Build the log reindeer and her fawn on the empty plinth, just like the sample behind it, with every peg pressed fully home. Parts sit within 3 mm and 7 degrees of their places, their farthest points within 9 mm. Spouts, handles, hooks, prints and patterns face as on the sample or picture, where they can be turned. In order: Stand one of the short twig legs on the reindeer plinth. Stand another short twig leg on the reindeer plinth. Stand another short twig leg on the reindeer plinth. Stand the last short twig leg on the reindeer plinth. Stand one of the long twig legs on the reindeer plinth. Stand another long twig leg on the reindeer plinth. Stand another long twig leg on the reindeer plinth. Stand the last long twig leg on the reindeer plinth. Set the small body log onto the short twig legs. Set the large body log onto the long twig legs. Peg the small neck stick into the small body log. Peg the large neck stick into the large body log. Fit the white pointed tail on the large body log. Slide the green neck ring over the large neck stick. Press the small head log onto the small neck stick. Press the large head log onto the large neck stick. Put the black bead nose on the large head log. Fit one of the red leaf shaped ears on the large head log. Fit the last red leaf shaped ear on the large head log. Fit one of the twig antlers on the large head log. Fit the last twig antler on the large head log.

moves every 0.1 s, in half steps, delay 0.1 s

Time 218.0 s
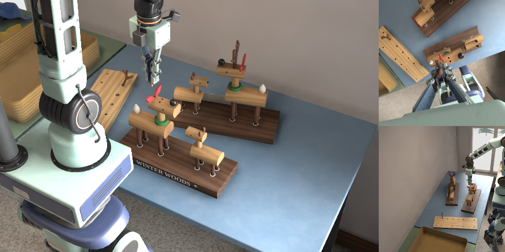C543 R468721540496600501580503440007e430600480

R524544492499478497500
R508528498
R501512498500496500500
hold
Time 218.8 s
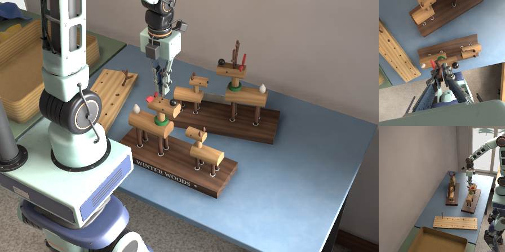C543 R473728539497600500587502451007e435601486

R500512500502500501500
R500512500
R500510500
hold
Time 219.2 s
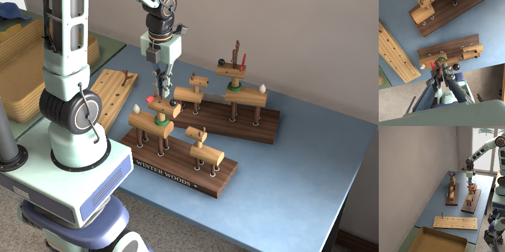C543 R473731539497600501587503451007e436601488

hold
R498510499
R498516499
R498518499
R498516499
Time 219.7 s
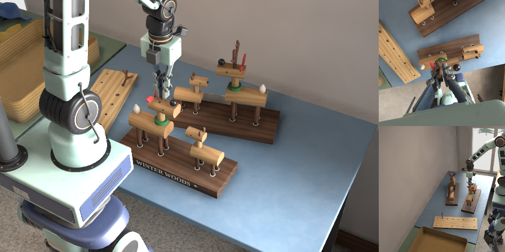C543 R473732539497600501587503451007e437602489

R498516499
R498514499
hold
hold
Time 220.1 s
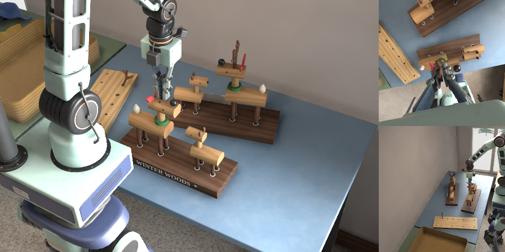C543 R473733539497600501587503451007e438602490

R498508499
R498500499500500500510
R499500497500500500505
hold
hold
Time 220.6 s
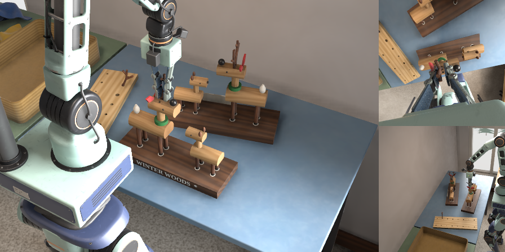C543 R473733539497600501587503451013e437602489

hold
hold
R500476500
R500450500500500500510
R500426500
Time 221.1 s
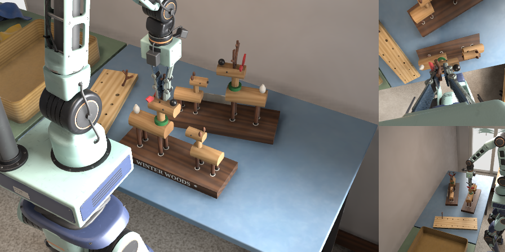C543 R473732539497600501587503451012e436601488

R501410503500498500500
R497404508500486500500
R493406515500472500500
R485418535500466500500
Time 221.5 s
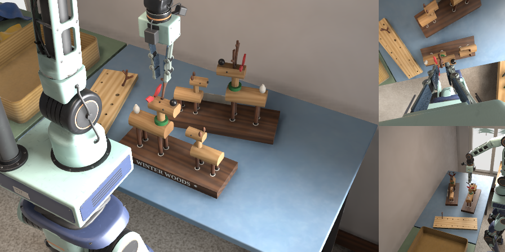C543 R473713539497600502589503455022e429600478

R474434555499464502500
R467456574499464502500
R462478585500464500500
R458498587500464500500
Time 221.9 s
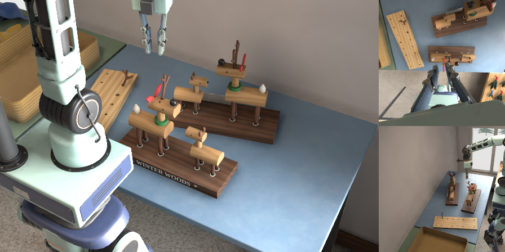C543 R468698550497600501598503479022e428600478

R458512587502464501500
R459524586503464502500
R460530584504464500500
R463536581503464499500
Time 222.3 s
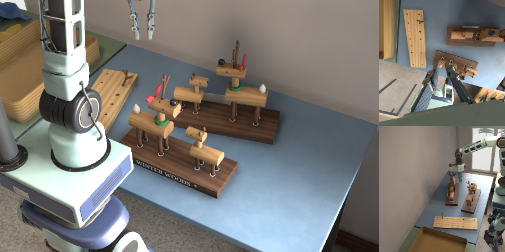C543 R459700569496600500600504506022e433602491

R461542579503464499500
R464548579502464501500
R464550574503464502500
R466554571504466500500
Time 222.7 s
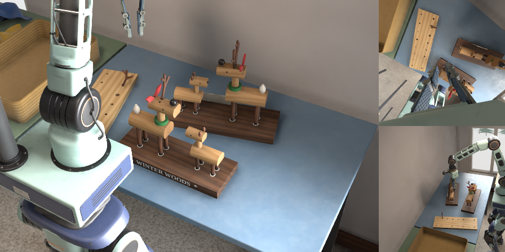C543 R450709586497600500594503533022e438607506

R467556569504466500500
R468560568503464499500
R470566566503464499500
R470568562504466500500
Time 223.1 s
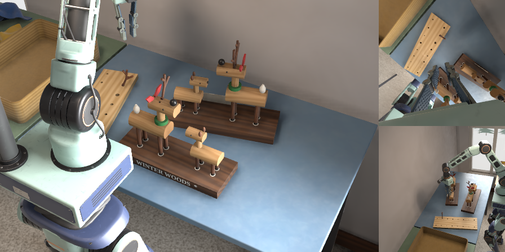C543 R443721601496600500582503557022e441615522

R472570555504464500500
R475572553503464499500
R476578551503464499500
R480584546504466500500
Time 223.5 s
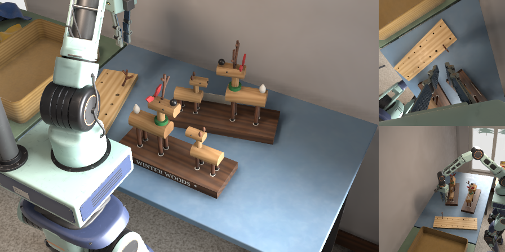C543 R437736614496600500564502577022e443627536

R482584539504466500500
R485586531503466499500
R488586523503466499500
R493574515503472499500
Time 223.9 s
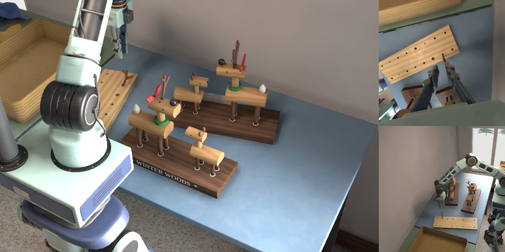C543 R433755622496600500541501591022e443640548

R498556506503480499500
R499528502502490501500
R498508499502496501500
R500498500
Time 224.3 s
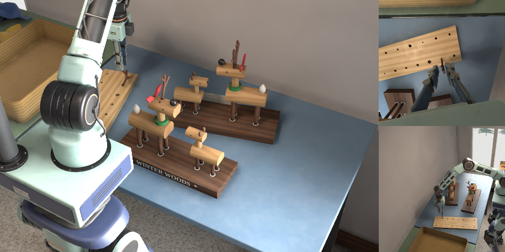C543 R432767624496600500526501596022e444649552

hold
hold
hold
R500516500
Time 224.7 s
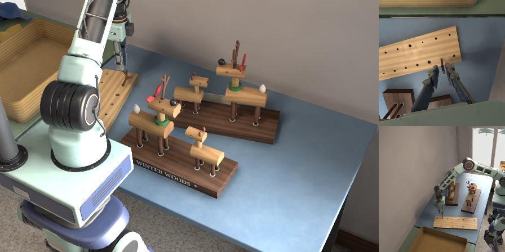C543 R432767624496600501526500597022e445648552

R502536501
R502556501500502500500
R500566500
R500568500
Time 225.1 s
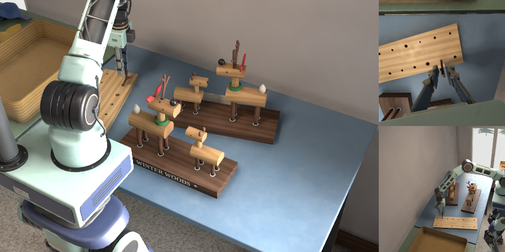C543 R432776625496600501527500596022e445652554

R500558500
R500540500
R498528499
R500514500
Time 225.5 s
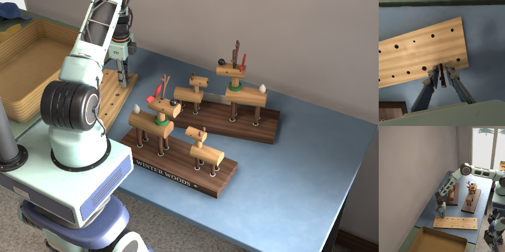C543 R432787625496600501527500596022e444660557

hold
hold
R500498500500500500478
R500500500
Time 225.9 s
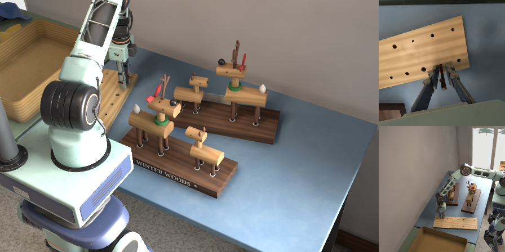C543 R432788625496600501527500596022e444662558

hold
hold
hold
hold
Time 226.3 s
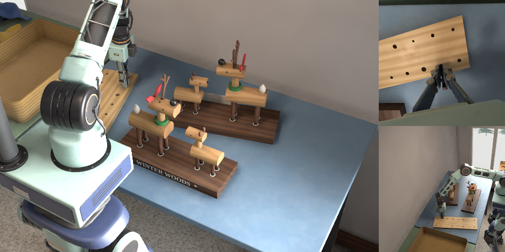C543 R432788624496600501527500596007e444662558

hold
hold
R500476500
R500450500500502500500
R504424493500516500500
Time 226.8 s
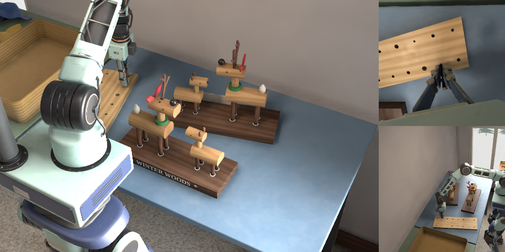C543 R432785625496600502527500596007e444660557

R507410481497528501500
R513404468497536501500
R517410459496536500500
R521414452496536500500
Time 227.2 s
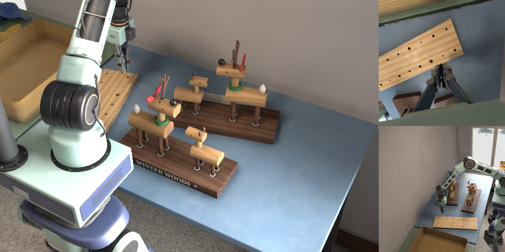C543 R434766620496600502547500588007e444645550

R524416444496538500500
R524420440496538500500
R526422438496536500500
R528426435497536501500
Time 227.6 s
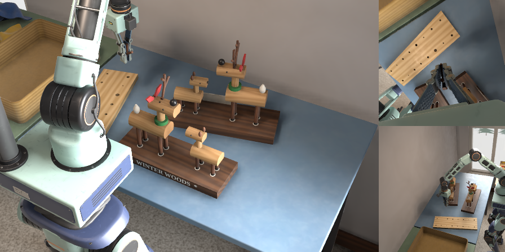C543 R439748608497600501569501572007e443628538

R527428432497536501500
R528430430496536500500
R529434428496536500500
R530436427496538500500
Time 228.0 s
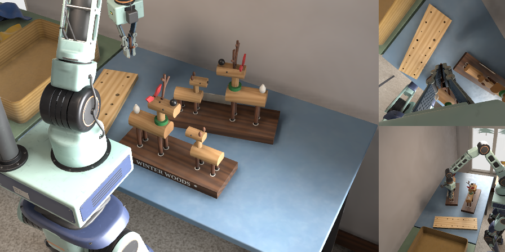C543 R445732593497600501586502550007e441615522

R531438425496536500500
R533440423497536498500
R535444420497538498500
R534448417496538500500
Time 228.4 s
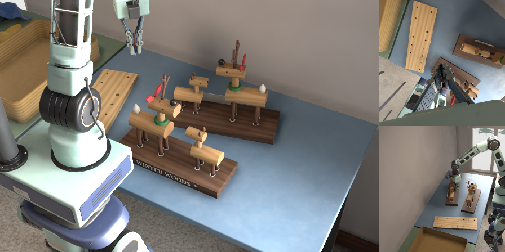C543 R452719576498600500597502524007e437606505

R534452417497536501500
R535458416498534499500
R537464412497536498500
R538476411496538500500
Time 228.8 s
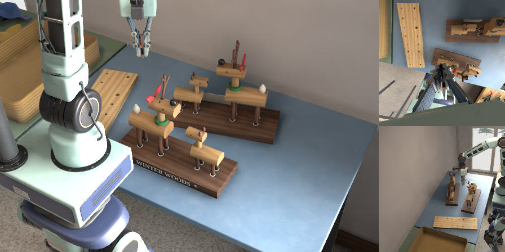C543 R460709558498600500600502497007e431601487

R539490409496536500500
R535514416497534498500
R529540428497534498500
R519568453497534498500
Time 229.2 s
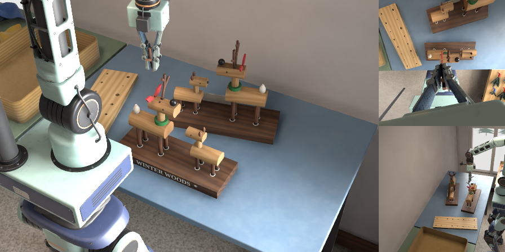C543 R468709539498600499595501470007e426600475

R513584473498532499500
R506578487499522497500
R500558496501512498500
R497530501
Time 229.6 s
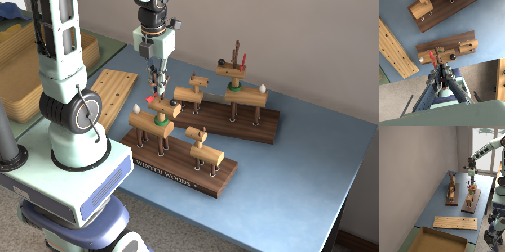C543 R470725533499600498587500451007e430600480

hold
R500500500
hold
hold
R502506501
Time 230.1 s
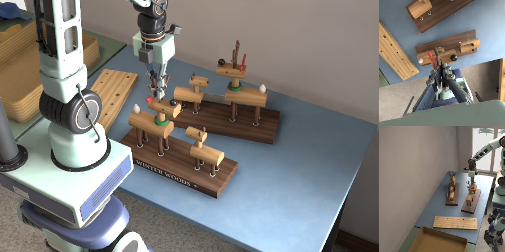C543 R470728533499600499587500450007e431600482

R502512501
R500514500
R500512500
R500510500
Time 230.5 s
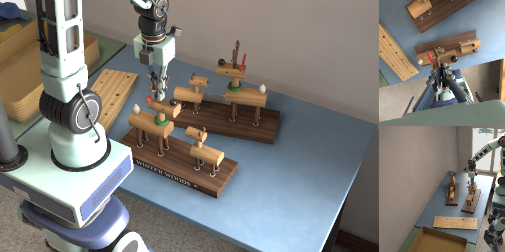C543 R470730534499600498587500450007e432600483

R500508500
R500506500
hold
hold
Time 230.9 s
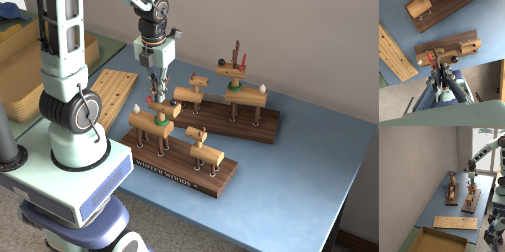C543 R470731534499600499587500450007e433601484

hold
R498510499
R498516499
R500518500
R500518500
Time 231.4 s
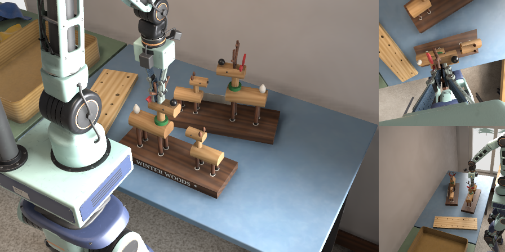C543 R470732534499600499587500450007e433601485

R500518500
R498516499
hold
hold
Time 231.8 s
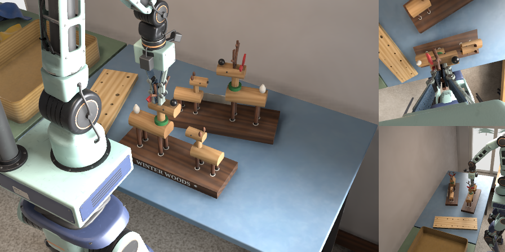C543 R470734534500600499587500450007e434601486

hold
R498506499
R498500499497500501510
R500500500497500501505
R501500498500500500500
